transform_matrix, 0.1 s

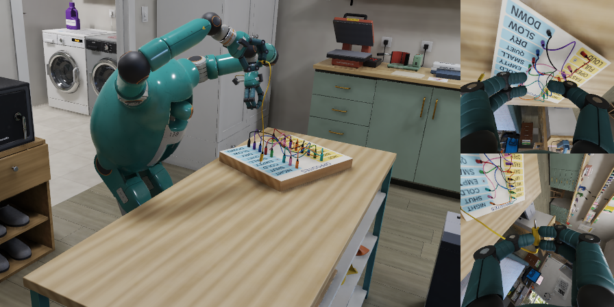R 508 -64 439, 55 65 -53, 13 56 82, 5, tips 0 -13 130, 12 10 131, -12 10 131. L 434 105 225, 25 1 -97, 0 100 1, 29, tips 0 24 130, 12 -22 131, -12 -22 131. Base. Camera 1091 -1569 705, -39 85 -35, 90 43 6
right matrix: -0.827 0.129 0.547 0.508 0.516 0.563 0.646 -0.064 -0.225 0.816 -0.532 0.439; gripper: 0.005; thumb: 0.000 -0.013 0.130; index: 0.012 0.010 0.131; middle: -0.012 0.010 0.131
left matrix: -0.968 0.000 0.251 0.434 0.002 1.000 0.006 0.105 -0.251 0.007 -0.968 0.225; gripper: 0.029; thumb: 0.000 0.024 0.130; index: 0.012 -0.022 0.131; middle: -0.012 -0.022 0.131
base: 0.000 0.000 0.000

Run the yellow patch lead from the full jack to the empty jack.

right matrix: -0.827 0.128 0.548 0.507 0.515 0.563 0.646 -0.064 -0.225 0.816 -0.532 0.439; gripper: 0.000; thumb: 0.000 0.003 0.119; index: 0.012 -0.004 0.123; middle: -0.012 -0.003 0.123
left matrix: -0.968 0.000 0.251 0.434 0.002 1.000 0.007 0.105 -0.251 0.007 -0.968 0.226; thumb: 0.000 0.023 0.130; middle: -0.012 -0.023 0.131
base: 0.002 0.021 -0.003
